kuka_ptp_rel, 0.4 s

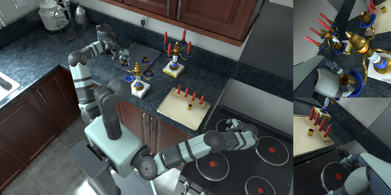R joints 130 29 -21 65 -51 -38 -16, 580 -364 151, -12 23 -97, 90 44 0, 74, tips 12 -4 104, 20 83 105, 5 83 105, -8 34 55. L joints 164 32 -20 89 -9 -40 -49, 515 426 247, 0 1 -100, -93 36 1, 14, tips 13 -21 104, 13 -57 106, 5 -38 58, -8 -35 52. Torso joints 768. Base. Camera -175 -429 1212, 45 43 -78, 68 -74 -1

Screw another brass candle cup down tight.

R: GRIP(74.4)
L: GRIP(0.0)
L: SET_thumb({thumb_x -5.1, thumb_y -2.5, thumb_z 0.1})
L: SET_index({index_x 3.5, index_y 1.8, index_z -0.7})
